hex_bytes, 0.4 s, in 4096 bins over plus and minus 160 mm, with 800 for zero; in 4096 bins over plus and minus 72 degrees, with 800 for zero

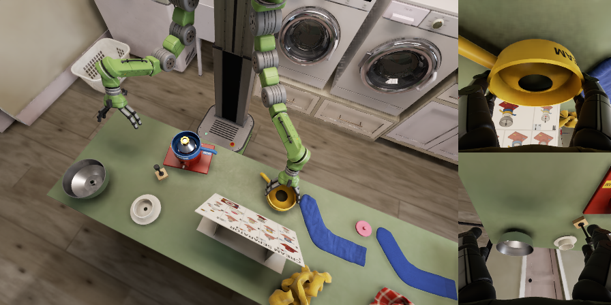R -488 890 572, -9 89 -45, 98 1 -19, 126, tips 19 -90 137, 18 89 137, -18 89 137, -18 -89 137. L 290 1042 272, -11 88 -45, 97 -1 -24, 126, tips 19 76 145, 18 -74 146, -18 -75 146, -18 77 144. Base. Camera 1080, 3 90 43, 100 -3 0

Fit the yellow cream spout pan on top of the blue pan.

7FD80580280080080000080080080080080080080080080080080080071F57E52E7AC8047560E48008008008007F47FA8008008008007E9805800800800
